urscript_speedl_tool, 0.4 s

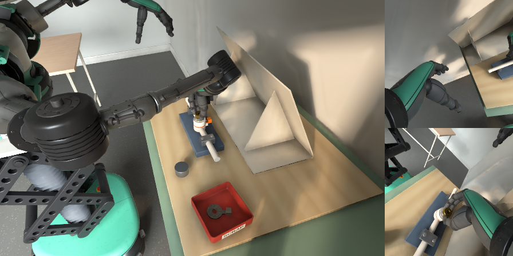R 2 436 545, -1 100 -1, -41 1 91, 20, tips 15 31 123, 23 66 125, 6 67 125, -10 40 63, -21 39 57. L -139 273 766, 0 100 0, -89 0 -46, 96, tips 15 12 123, 21 -106 124, 4 -106 125, -13 -107 122, -28 -104 102. Camera 533, -3 67 74, 100 5 0

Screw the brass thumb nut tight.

speedl(in_tool([0.006, 0.008, 0.001, 0.00, 0.00, 1.86]), a=5) # right
rq_move(242) # right
set_thumb([0.002, 0.005, -0.001]) # right
set_index([0.001, -0.004, -0.001]) # right
set_middle([0.001, -0.005, 0.001]) # right
set_ring([0.000, 0.000, -0.010]) # right
set_little([-0.001, 0.002, -0.009]) # right
speedl(in_tool([-0.001, 0.000, 0.000, 0.00, 0.00, 0.00]), a=5) # left
rq_move(0) # left
set_thumb([0.000, 0.000, 0.000]) # left
set_index([0.000, 0.000, 0.000]) # left
set_middle([0.000, 0.000, 0.000]) # left
set_ring([0.000, 0.000, 0.000]) # left
set_little([0.000, 0.000, 0.000]) # left
